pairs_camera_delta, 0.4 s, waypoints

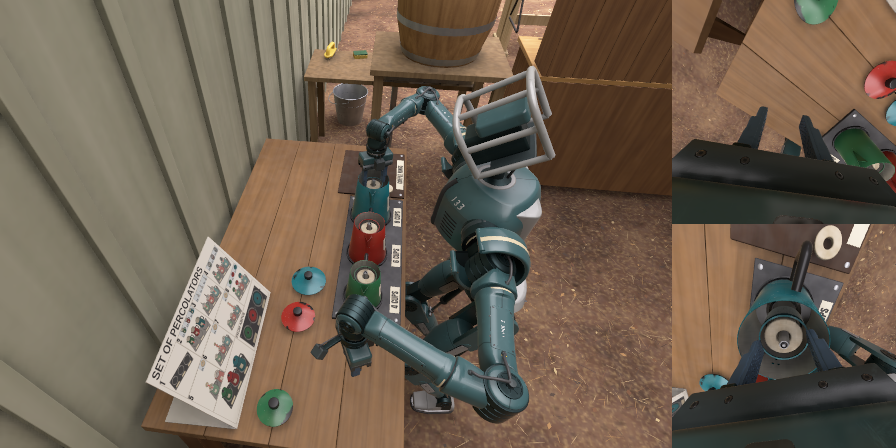R 135 -157 1435, 0 70 72, 94 -24 23, 60. L 37 322 941, -1 69 72, -30 -69 66, 46. Base. Camera 1103, 0 -69 -72

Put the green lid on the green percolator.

R: position x=+0 y=-6 z=-7 grip=+10 | L: position x=-83 y=+49 z=+29 rotation rx=+0.0 ry=-5.5 rz=-5.6 | base forward=+0 left=+0 turn_left=+0.0
